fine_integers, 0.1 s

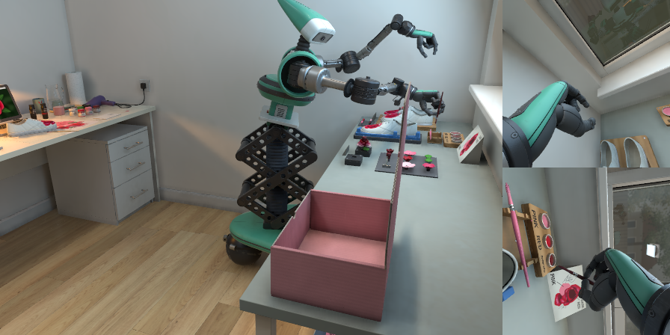R 675 -186 134, 40 -65 -65, 92 28 28, 0, tips 18 35 106, 19 52 108, 7 44 67, -10 42 60, -21 41 54. L 699 126 365, 35 0 -94, -94 1 -35, 13, tips 15 -27 124, 15 -67 125, 6 -43 74, -10 -40 66, -21 -39 60. Base. Camera 51 -1978 519, -10 94 -34, 99 10 -2
67526,-18571,13432,14770,17586,-3392,0,1811,3505,10618,1945,5243,10760,661,4432,6660,-997,4156,5964,-2134,4053,5381,69898,12581,36539,-20117,20404,-3588,1345,1531,-2657,12383,1506,-6661,12534,643,-4342,7384,-988,-3997,6620,-2105,-3927,5954,0,0,0

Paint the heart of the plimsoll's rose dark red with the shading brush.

62734,-15699,14912,12144,19326,-3910,0,1805,3897,10501,2045,4743,10460,661,4432,6360,-997,4256,5664,-2129,4154,5193,69902,12603,36504,-20119,20397,-3586,1370,1531,-2672,12381,1485,-6685,12569,643,-4357,7321,-994,-3988,6615,-2159,-3928,5941,1,-12,1
